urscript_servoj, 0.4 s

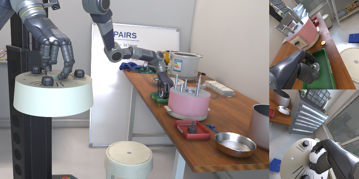R joints 69 43 -54 126 46 -103 12, 408 -267 306, 0 0 -100, 99 15 0, 31, tips 14 23 124, 24 69 125, 6 71 125, -10 43 56, -22 42 51. L joints 94 40 -37 46 60 -84 -98, 274 600 26, 0 0 -100, -91 42 0, 31, tips 15 -23 124, 24 -69 126, 6 -69 125, -10 -40 63, -21 -39 56. Torso joints 638. Base. Camera 927 -674 460, -53 80 -28, 81 58 9
servoj([1.1987, 0.7426, -0.9434, 2.2074, 0.8047, -1.8037, 0.2061]) # right
rq_move(171) # right
set_thumb([0.014, 0.023, 0.124]) # right
set_index([0.024, 0.069, 0.125]) # right
set_middle([0.006, 0.071, 0.125]) # right
set_ring([-0.010, 0.043, 0.056]) # right
set_little([-0.022, 0.042, 0.051]) # right
servoj([1.6362, 0.6898, -0.6408, 0.8000, 1.0464, -1.4632, -1.7160]) # left
rq_move(173) # left
set_thumb([0.015, -0.023, 0.124]) # left
set_index([0.024, -0.069, 0.126]) # left
set_middle([0.006, -0.069, 0.125]) # left
set_ring([-0.010, -0.040, 0.063]) # left
set_little([-0.021, -0.039, 0.056]) # left
set_torso([0.638])
set_base([0.000, 0.000, 0.0000])

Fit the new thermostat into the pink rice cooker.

servoj([1.1985, 0.7437, -0.9423, 2.2079, 0.8059, -1.8045, 0.2066]) # right
rq_move(211) # right
set_thumb([0.017, 0.049, 0.116]) # right
set_index([0.022, 0.056, 0.121]) # right
set_middle([0.006, 0.057, 0.120]) # right
set_little([-0.021, 0.041, 0.052]) # right
servoj([1.6617, 0.6950, -0.6306, 0.9382, 1.0338, -1.5587, -1.6186]) # left
rq_move(213) # left
set_thumb([0.016, -0.038, 0.121]) # left
set_index([0.023, -0.061, 0.124]) # left
set_middle([0.006, -0.061, 0.123]) # left
set_ring([-0.010, -0.040, 0.059]) # left
set_little([-0.021, -0.039, 0.053]) # left
set_base([0.000, 0.000, 0.0001])
